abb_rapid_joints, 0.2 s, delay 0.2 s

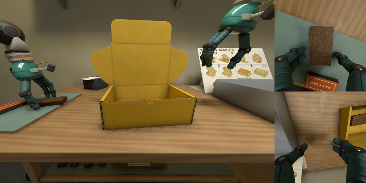R joints 97 81 -59 103 99 -89 -45, 518 -278 171, 14 10 -98, -2 99 10, 67, tips 0 -43 145, 12 42 147, -12 42 147. L joints 103 83 -96 87 -71 65 -142, 543 380 28, 7 -13 -99, -96 -29 -3, 79, tips 0 49 146, 12 -48 147, -12 -48 147. Torso joints 430. Base. Head 0 17. Camera 196 0 170, 96 0 -30, 0 -100 0
T_ROB_R: MoveAbsJ [97.2,81.2,-59.4,102.6,99.3,-89.1,-44.8], vmax, fine, tool0;
T_ROB_R: g_MoveTo 67.3;
T_ROB_R: Set_thumb [0.0,-42.8,145.3];
T_ROB_R: Set_index [11.5,41.6,146.8];
T_ROB_R: Set_middle [-11.5,41.6,146.8];
T_ROB_L: MoveAbsJ [102.7,82.7,-96.0,86.6,-71.0,64.8,-142.1], vmax, fine, tool0;
T_ROB_L: g_MoveTo 79.4;
T_ROB_L: Set_thumb [0.0,48.9,145.9];
T_ROB_L: Set_index [11.5,-47.7,146.7];
T_ROB_L: Set_middle [-11.5,-47.5,146.7];
Set_torso [430.2];
Set_base [0.0,0.0,0.0];
Set_head [-0.1,17.2];

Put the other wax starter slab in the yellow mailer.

T_ROB_R: MoveAbsJ [97.4,81.3,-59.3,102.6,99.4,-89.3,-44.7], vmax, fine, tool0;
T_ROB_R: g_MoveTo 67.7;
T_ROB_R: Set_thumb [0.0,-43.1,146.1];
T_ROB_R: Set_index [11.5,42.4,146.8];
T_ROB_R: Set_middle [-11.5,42.4,147.2];
T_ROB_L: MoveAbsJ [103.2,82.8,-96.6,86.7,-70.9,64.5,-142.1], vmax, fine, tool0;
T_ROB_L: g_MoveTo 68.3;
T_ROB_L: Set_thumb [0.0,40.0,145.8];
T_ROB_L: Set_index [11.5,-39.7,146.7];
T_ROB_L: Set_middle [-11.5,-39.5,146.7];
Set_torso [428.8];
Set_base [-0.2,0.0,0.0];
